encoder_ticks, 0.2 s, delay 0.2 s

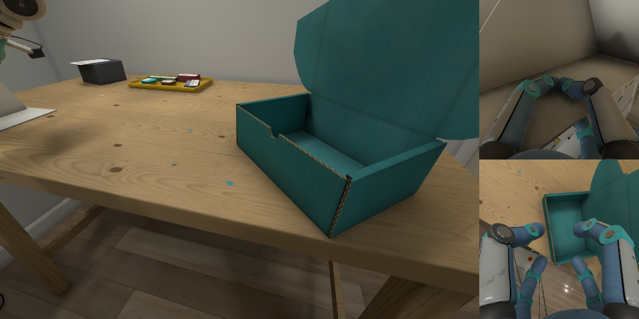R joints 121 27 -66 106 -91 99 29, 374 34 323, 54 1 -84, -21 -97 -14, 46, tips 0 -30 123, 29 0 124, 0 30 123, -29 0 123. L joints 98 64 -124 71 -104 91 -39, 490 620 122, -24 79 -56, 31 -49 -82, 3, tips 0 7 122, 6 0 124, 0 -10 122, -10 0 122. Torso joints 363. Base. Head 9 33. Camera 166 14 193, 83 13 -55, 16 -99 0
3428,2359,1298,3254,1017,3178,2379,46,0,-30,123,29,0,124,0,30,123,-29,0,123,3160,2779,637,2855,867,3086,1600,3,0,7,122,6,0,124,0,-10,122,-10,0,122,363,0,0,2048,2152,2426

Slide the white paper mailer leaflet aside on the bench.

3428,2359,1298,3253,1017,3178,2379,46,0,-29,123,29,0,124,0,30,123,-29,0,123,3160,2780,637,2855,868,3085,1599,14,0,13,122,12,0,123,0,-16,121,-16,0,122,363,0,0,2048,2153,2426
